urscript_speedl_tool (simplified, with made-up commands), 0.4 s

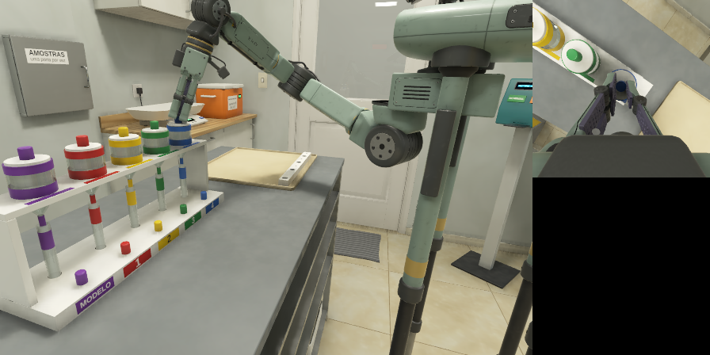R -212 93 776, -34 94 -9, -23 0 97, 15. Base. Camera 343, 1 32 95, 100 -2 0

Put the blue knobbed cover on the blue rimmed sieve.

speedl(in_tool([0.000, 0.000, 0.000, 0.00, 0.00, 0.01]), a=5)
rq_move(137)
set_base([0.000, 0.000, 0.000])
